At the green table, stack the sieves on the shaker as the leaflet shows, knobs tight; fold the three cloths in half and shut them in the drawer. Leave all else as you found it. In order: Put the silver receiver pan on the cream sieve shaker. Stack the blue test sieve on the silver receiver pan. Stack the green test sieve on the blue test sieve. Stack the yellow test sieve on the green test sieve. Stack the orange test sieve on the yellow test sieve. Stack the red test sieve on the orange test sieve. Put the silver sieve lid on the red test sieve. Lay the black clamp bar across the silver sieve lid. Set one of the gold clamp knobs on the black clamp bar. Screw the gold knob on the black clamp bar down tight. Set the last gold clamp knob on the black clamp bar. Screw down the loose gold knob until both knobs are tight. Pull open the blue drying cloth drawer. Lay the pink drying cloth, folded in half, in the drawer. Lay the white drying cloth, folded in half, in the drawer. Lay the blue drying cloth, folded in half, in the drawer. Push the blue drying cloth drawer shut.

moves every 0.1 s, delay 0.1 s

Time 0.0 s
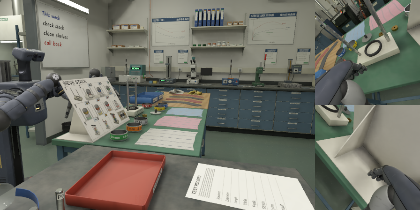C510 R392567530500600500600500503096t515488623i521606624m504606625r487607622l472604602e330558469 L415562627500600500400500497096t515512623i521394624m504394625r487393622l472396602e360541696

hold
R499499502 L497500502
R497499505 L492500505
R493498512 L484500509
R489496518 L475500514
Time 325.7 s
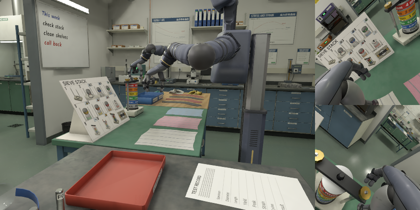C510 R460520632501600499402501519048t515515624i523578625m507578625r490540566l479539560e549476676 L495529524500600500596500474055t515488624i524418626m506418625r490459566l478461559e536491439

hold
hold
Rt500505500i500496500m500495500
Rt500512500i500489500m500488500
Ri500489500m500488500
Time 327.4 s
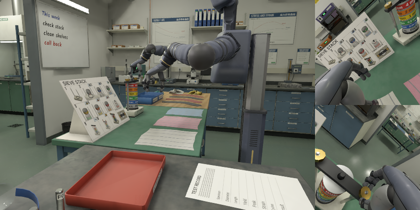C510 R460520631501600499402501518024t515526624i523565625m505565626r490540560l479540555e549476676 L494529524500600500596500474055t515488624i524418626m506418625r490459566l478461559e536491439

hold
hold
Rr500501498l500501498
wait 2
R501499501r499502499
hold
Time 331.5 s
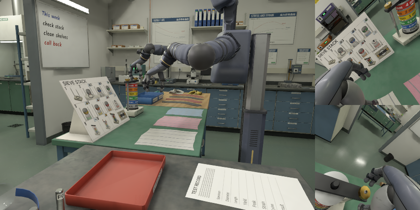C510 R461520632500600499414501550050t514515624i524580625m505579625r490541560l479539555e545475672 L494529524500600500596500474055t515488624i524418626m506418625r490459566l478461559e536491439

Rt501500501i500499500
Rr500500502l500500502
Rr500500501l500500501
hold
Rl500500501
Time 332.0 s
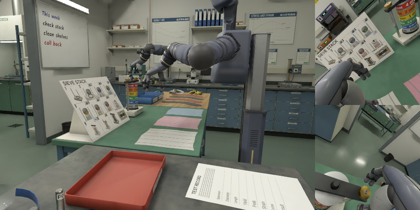C510 R461520632500600499414501550050t515515625i524579625m506579625r490540566l478540559e545475671 L495529524500600500596500474055t515488624i524418626m506418625r490459566l478461559e536491439

hold
R500499500
R500497500
R500493500l501499500
R500489500
R500486499
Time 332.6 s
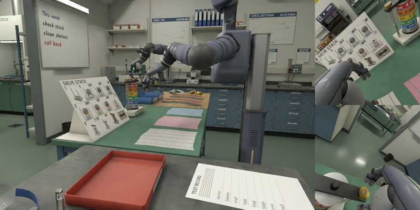C510 R461517632500600499414501550050t515515625i524579625m506579625r490540566l479539559e545474671 L494529524500600500596500474055t515488624i524418626m506418625r490459566l478461559e536491439

R499485497
R498487492500499500500
R496491485500497500500
R495496480501495500500
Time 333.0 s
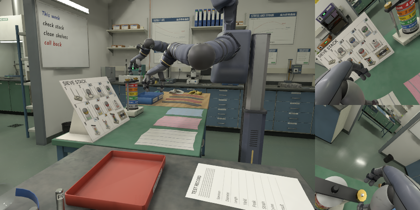C510 R460512629500600499413501549050t515515625i524579625m506579625r490540566l479539559e544471670 L495529524500600500596500474055t515488624i524418626m506418625r490459566l478461559e536491439

R494499478501494500500
R494500477500495500500
R494500477500495500500
R494500477500495500500
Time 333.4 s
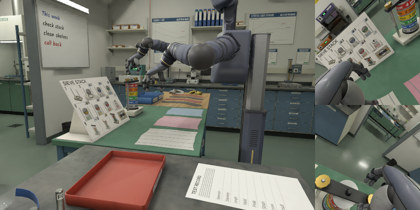C510 R457511619501600500409501542050t515515625i524579625m506579625r490540566l479539559e540471665 L494529524500600500596500474055t515488624i524418626m506418625r490459566l478461559e536491439

R494500477500495501500
R494500477500495501500
R494500478500495500500
R495500478500495500500
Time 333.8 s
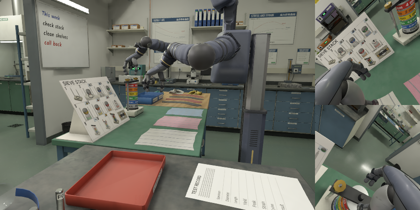C510 R454511609500600500406500535050t515515625i524579625m506579625r490540566l479539559e536470658 L495529524500600500596500474055t515488624i524418626m506418625r490459566l478461559e536491439

R494500477500495500500
R494501478500495500500
R495503480500495500500
R496507484500496500500
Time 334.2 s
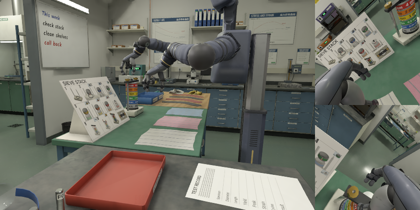C510 R452511599501600500404500527050t515515625i524579625m506579625r490540566l479539559e532470651 L494529524500600500596500474055t515488624i524418626m506418625r490459566l478461559e536491439

R498512490
R499516496500499501500
R500515499
R500511500
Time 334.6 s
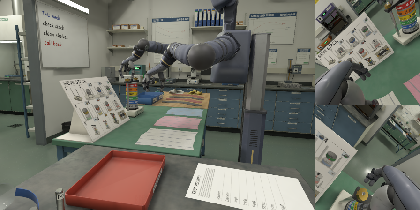C510 R450517595500600501403500524050t515515625i524579625m506579625r490540566l479539559e530473648 L494529524500600500596500474055t515488624i524418626m506418625r490459566l478461559e536491439

R500508500
hold
R501501500
hold
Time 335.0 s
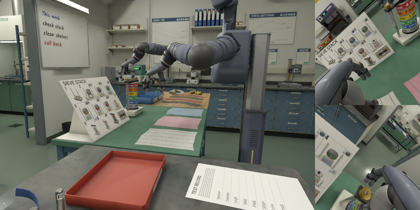C510 R450520595500600500403500524050t515515625i524579625m506579625r490540566l479539559e530475648 L494529524500600500596500474055t515488624i524418626m506418625r490459566l478461559e536491439

hold
hold
Rt500508499i500492500m500492500
Rt500512499i500488500m500488500
Rt500512500i500488500m500488500
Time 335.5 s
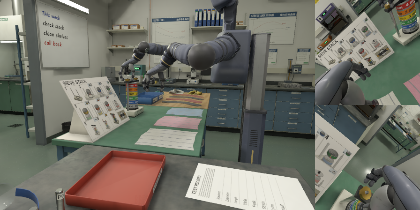C510 R451520595500600500403500524042t515518624i524575625m506575625r490540566l479539559e530475648 L494529524500600500596500474055t515488624i524418626m506418625r490459566l478461559e536491439

Rt500510500i500488500m500488500
Rt500499500i500488500m500488500
Rt501510497i499496498m500496497r500500499
Rt502524492i497492496m500491494r500500497l500500498
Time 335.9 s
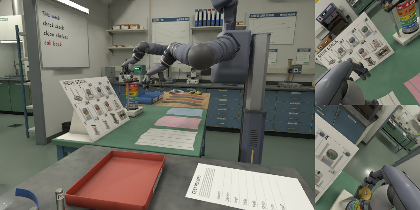C510 R450520595499600501403499524026t515523625i525564627m506565627r490540566l479539559e531474648 L494529524500600500596500474055t515488624i524418626m506418625r490459566l478461559e536491439

Rt504536486i497488494m499488492l501500497
Rt503530489i498489496m499488495r500500497
Rt501523493i499488497m499488496r500500497l501501497
Rt501522493r500500497
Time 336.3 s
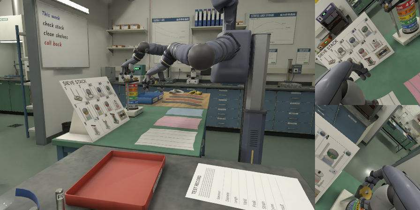C510 R451520595500600500403500524023t516528624i524565625m506566625r490540563l479539556e530475648 L495529524500600500596500474055t515488624i524418626m506418625r490459566l478461559e536491439

Rr500500497l500500498
Rr500500497l500500498
hold
hold
R500500501500503500500r499501498l500501498
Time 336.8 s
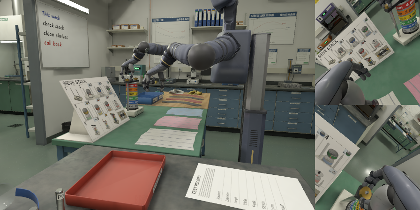C510 R451520595500600500403500524023t516527624i524564625m505566625r491540559l479540553e530475648 L494529524500600500596500474055t515488624i524418626m506418625r490459566l478461559e536491439

R500500501500505500500
R500500500500505500500
R500500501500506500500t501525492m500487495r500502499l500501499
R500500501500506500500t502523492i498490496m500488495
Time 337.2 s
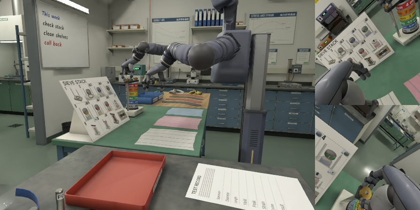C510 R451520595500600500404500530023t515527624i524564625m505566625r490540557l479541551e530474647 L495529524500600500596500474055t515488624i524418626m506418625r490459566l478461559e536491439

R500500501500506500500t503525491i498489496
R500500501500506500500t504529490i497488496m500485494r500501499
R500499501500506499500t505532488i497486495m500484493
R501499501500506500500t506533487m499483492e498503495
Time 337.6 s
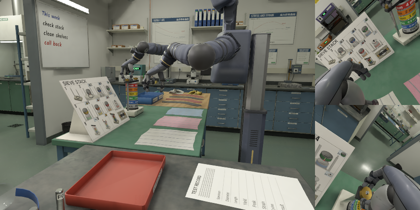C510 R450520595500600500408499538023t513527624i524563625m506566625r490542556l478541551e529474645 L494529524500600500596500474055t515488624i524418626m506418625r490459566l478461559e536491439

R501500501500506500500t507533487
R501499502500506500500
R501499502500506500500
R501499502500506500500
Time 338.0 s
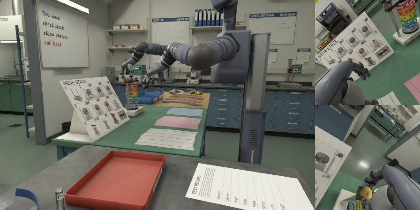C510 R450520595500600500411500546022t511527624i524563625m506566625r490543556l478541551e528475643 L494529524500600500596500474055t515488624i524418626m506418625r490459566l478461559e536492439

R501499502500506500500t510533487m499482492
R501499502500506500500
R501499502500506500500
Rt512533487m500481492
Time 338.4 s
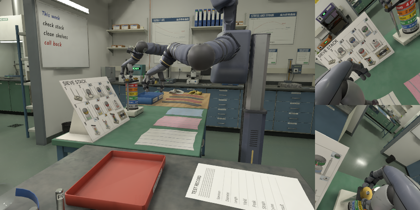C510 R450520594500600500415500553022t510527623i524562625m506567625r490543556l478541551e528475641 L494529524500600500596500474055t515488624i524418626m506418625r490459566l478461559e536492439

hold
R502499503
Rt513533486
hold
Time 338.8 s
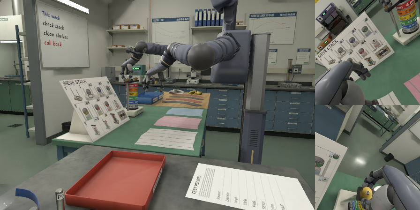C510 R450520595500600500416500555022t511527624i524562625m508567625r490543556l478541551e528475640 L494529524500600500596500474055t515488624i524418626m506418625r490459566l478461559e536492439

hold
R501499501500500500500
Rt512533486m497480491
hold
hold
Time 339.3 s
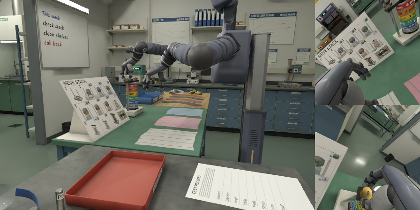C510 R450520594500600500416499554022t513528624i524562625m506567625r490543556l478541551e528475640 L494529524500600500596500474055t515488624i524418626m506418625r490459566l478461559e536492439

Rt507521493i499492497m500488495
Rt501504499i500499499m501498499
Rt500499500i500501500m501501500
Rt500498500i500502500m500502500
Rt500497500i500503500m500503500
Rt500494500i500506500m500506500r500499502l500499501
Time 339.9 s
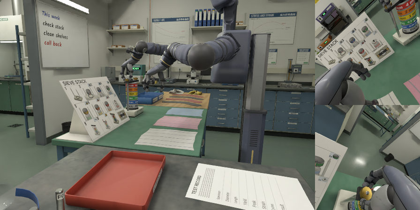C510 R450520595500600500416499555026t513525624i524564625m507569626r490543556l478541551e528474640 L494529524500600500596500474055t515488624i524418626m506418625r490459566l478461559e536492439

Rt501488500i500515500m500511500r500497503l501497503
Rt501491501i499513501m500508500r500498506l500498505
Ri499508501r500499504
Rt501499500r500500503l500500503
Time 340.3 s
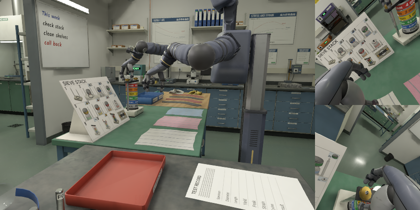C510 R450520595500600500416500555048t514515624i524577625m507579626r490540559l479539554e528474640 L495529524500600500596500474055t515488624i524418626m506418625r490459566l478461559e536492439

Rm499500500r500501504l500501503
Rr500500504
Rr500500502l501500502
Rr500500502
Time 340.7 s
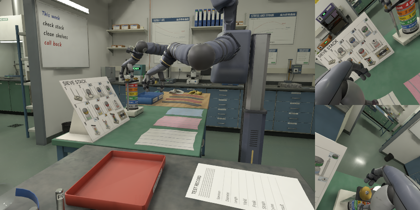C510 R450520595500600500416500555050t515514624i523579626m506579626r490541564l478540558e528474640 L495529524500600500596500474055t515488624i524418626m506418625r490459566l478461559e536492439

Rl501500501
Rl500500501
hold
R500499500
R500496501500501500500
R501492501
R501485501500501500500
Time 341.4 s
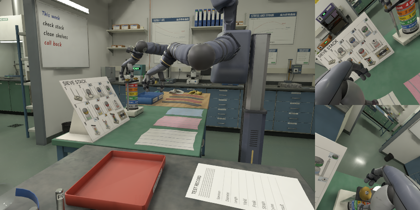C510 R450519595500600500417500555050t515514624i523579626m506579626r490540566l479539559e528474640 L494529524500600500596500474055t515488624i524418626m506418625r490459566l478461559e536492439

R502480502
R506479503500499500500
R514483506500496500500
R523490510500494500500
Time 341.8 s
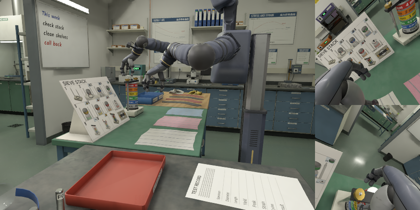C510 R452512596500600500417500556050t515514624i523579626m506579626r490540566l479539559e528470641 L494529524500600500596500474055t515488624i524418626m506418625r490459566l478461559e536492439

R529496514500492499500
R532499515500491499500
R533500514499491500500
R533501514499492499500
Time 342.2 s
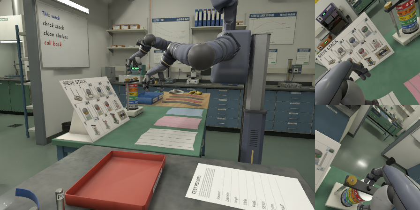C510 R464509601500600501411500545050t515514624i523579626m506579626r490540566l479539559e534469655 L495529524500600500596500474055t515488624i524418626m506418625r490459566l478461559e536492439

R533501514500492499500
R532501515500491499500
R532502516500492499500
R531503517500494500500
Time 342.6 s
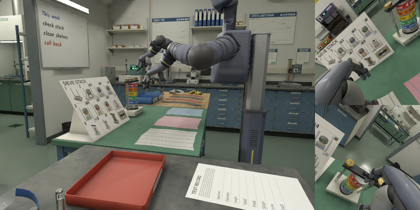C510 R478509607500600500406500533050t515514624i523579626m506579626r490540566l479539559e543470669 L494529524500600500596500474055t515488624i524418626m506418625r490459566l478461559e536492439

R529504518500497500500
R528506520500499499500
R527507521
R527508521
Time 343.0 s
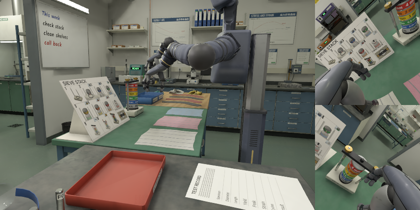C510 R492511615500600500404500528050t515514624i523579626m506579626r490540566l479539559e554471680 L495529524500600500596500474055t515488624i524418626m506418625r490459566l478461559e536492439

R527508521
R527507521
R524506519
R520506516
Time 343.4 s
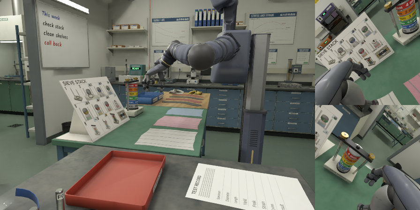C510 R504515625500600500404500528050t515514624i523579626m506579626r490540566l479539559e567474689 L495529524500600500596500474055t515488624i524418626m506418625r490459566l478461559e536492439

R515505512
R509503508
R505501504
hold
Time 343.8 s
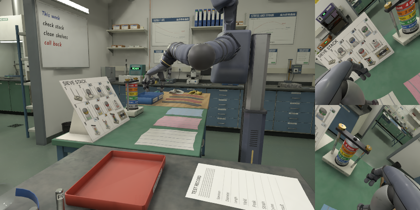C510 R511517630500600500404500528050t515514624i523579626m506579626r490540566l479539559e576475693 L495529524500600500596500474055t515488624i524418626m506418625r490459566l478461559e536492439

hold
R500500500
hold
B498500499
B490500496
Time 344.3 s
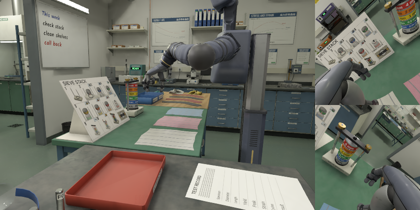C510 R512517631500600500404500528050t515514624i523579626m506579626r490540566l479539559e576475694 L495529524500600500596500474055t515488624i524418626m506418625r490459566l478461559e536492439

B479500490
B466501483
B455501478
B447501476
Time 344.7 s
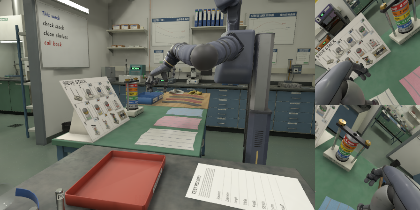C510 R521517631501600500405501531050t515514624i523579626m506579626r490540566l479539559e589475692 L501530525501600500596499471055t515488624i524418626m506418625r490459566l478461559e541492439

R503498500 B442501474
L500500500 B439502471
B438502471
B441502473
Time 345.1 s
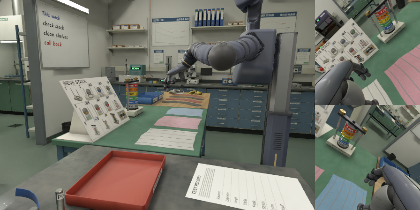C510 R553517631500600500408500538050t515514624i523579626m506579626r490540566l479539559e625475686 L524529527500600500593500463055t515488624i524418626m506418625r490459566l478461559e555492437

B446501476
B454501480
B463501483
R496502500 L497501500 B475500488
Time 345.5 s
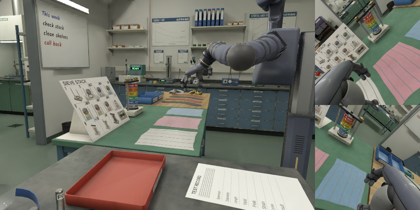C510 R583516628500600500411500545050t515514624i523579626m506579626r490540566l479539559e658475677 L546529526500600500590500456055t515488624i524418626m506418625r490459566l478461559e569492435

B488500495
B494500500
B487500505
L499501500 B475500512
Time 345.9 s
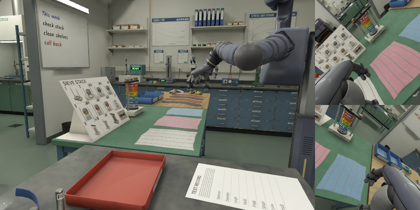C510 R590517626500600500412500547050t515514624i523579626m506579626r490540566l479539559e667475674 L552529525500600500589500454055t515488624i524418626m506418625r490459566l478461559e574492433

B463500518
B453499522
B445499526
L501500499 B440499527
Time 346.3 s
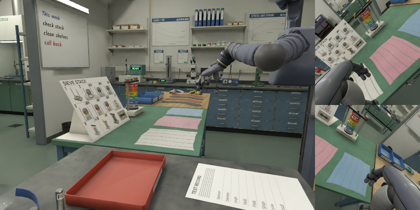C510 R600517615501600500410501543050t515514624i523579626m506579626r490540566l479539559e674475667 L566529513500600500591500458055t515488624i524418626m506418625r490459566l478461559e592492422

B438499528
B439498528
L501499500 B443498526
B449499522
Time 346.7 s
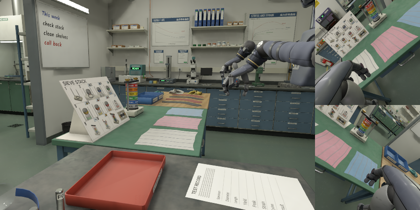C510 R618517598500600500406500535050t515514624i523579626m506579626r490540566l479539559e687475656 L593529493500600500594500466055t515488624i524418626m506418625r490459566l478461559e627491404

B457499517
B467499514
B480500509
B492500503
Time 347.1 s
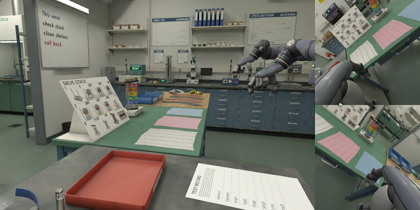C510 R632516586500600500404500529050t515514624i523579626m506579626r490540566l479539559e698475648 L614529479500600500596500472055t515488624i524418626m506418625r490459566l478461559e653491393

hold
hold
L499500501
hold
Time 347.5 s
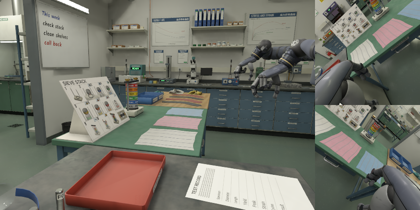C510 R633517585501600500404501529050t515514624i523579626m506579626r490540566l479539559e699475647 L615530479500600500596500473055t515488624i524418626m506418625r490459566l478461559e656491392

hold
hold
hold
hold
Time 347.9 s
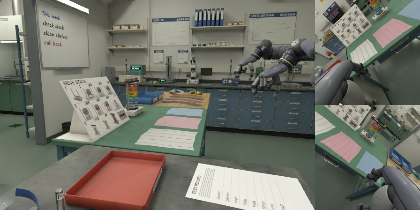C510 R633517585500600500404500529050t515514624i523579626m506579626r490540566l479539559e699475647 L615529479500600500596500473055t515488624i524418626m506418625r490459566l478461559e656492393

R500503500e500503500 L500503500e500503500
R501508500e500508500 L501508500e500508500
R501514500e500514500 L501514500e500514500
R500519500e500519500 L500519500e500519500
